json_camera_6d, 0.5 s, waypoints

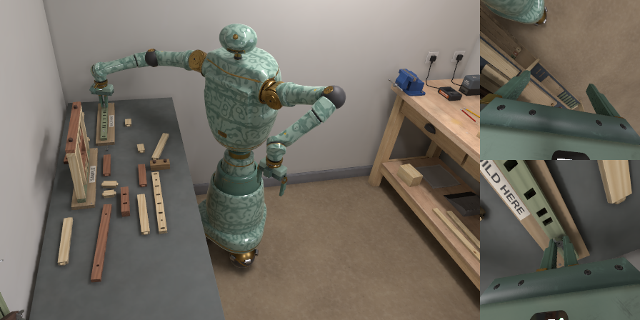R -759 -309 2222, -7 80 60, -100 -8 -2, 13. L 129 112 1695, -7 80 59, 75 43 -49, 110. Base. Camera 2021, 7 -80 -60
{"right": {"position": [-0.759, -0.309, 2.222], "rotation": [-0.036, 0.600, -0.799, -0.997, -0.082, -0.016], "gripper": 0.013}, "left": {"position": [0.129, 0.112, 1.695], "rotation": [0.652, -0.414, 0.634, 0.755, 0.431, -0.495], "gripper": 0.110}, "base": [0.000, 0.000, 0.000]}

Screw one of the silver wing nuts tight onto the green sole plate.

{"right": {"position": [-0.759, -0.309, 2.221], "rotation": [-0.419, 0.519, -0.745, -0.905, -0.305, 0.296], "gripper": 0.001}, "left": {"position": [0.130, 0.112, 1.695], "rotation": [0.652, -0.414, 0.635, 0.755, 0.431, -0.495], "gripper": 0.110}, "base": [0.000, 0.000, 0.000]}
